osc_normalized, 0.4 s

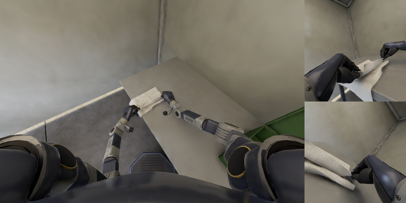R 618 -88 38, 61 31 -73, 65 33 68, 0, tips 12 43 125, 22 48 125, 4 51 127, -12 47 122, -28 48 110. L 492 116 39, 59 -55 -59, -73 -6 -68, 0, tips 16 -42 125, 25 -50 126, 4 -49 126, -12 -47 122, -28 -49 109. Base. Head 0 57. Camera 103 0 751, 54 0 -84, 0 -100 0

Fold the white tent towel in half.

[-0.061, -0.036, -0.060, 0.023, -0.038, -0.002, 1.00, 0.000, 0.000, 0.000, 0.000, 0.000, 0.000, 0.000, 0.000, 0.000, 0.000, 0.000, 0.000, 0.000, 0.000, 0.000, -0.028, -0.021, -0.050, 0.002, -0.048, 0.000, 1.00, 0.000, 0.000, 0.000, 0.000, 0.000, 0.000, 0.000, 0.000, 0.000, 0.000, 0.000, 0.000, 0.000, 0.000, 0.000, 0.000, 0.000, 0.000, 0.000, 0.000]
